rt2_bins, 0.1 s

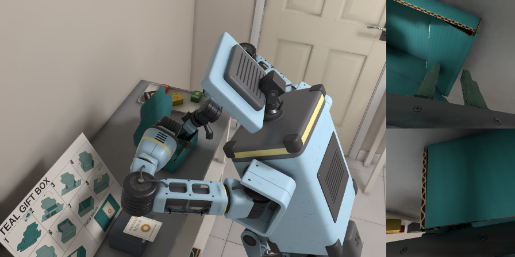R 513 -112 884, 64 -1 -77, -5 100 -5, 14. L 494 90 926, 34 -23 -91, -5 96 -26, 36. Base. Camera -81 1048 1975, 32 -70 -63, -89 -45 5

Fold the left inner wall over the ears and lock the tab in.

0 128 128 128 128 128 128 224 129 128 124 139 119 130 178 128 128 128
